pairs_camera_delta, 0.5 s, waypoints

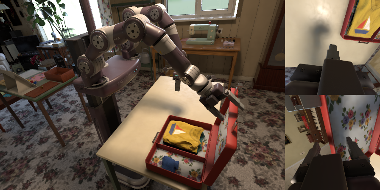R 355 68 635, 75 66 2, -50 54 68, 80. L 233 -39 1052, 1 92 38, -45 35 -82, 0. Base. Camera 770, -11 -83 -54

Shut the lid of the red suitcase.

R: position x=+13 y=+16 z=+4 rotation rx=-0.1 ry=+0.1 rz=-0.1 | L: position x=+0 y=-1 z=+0 | base forward=+1 left=+0 turn_left=+0.0
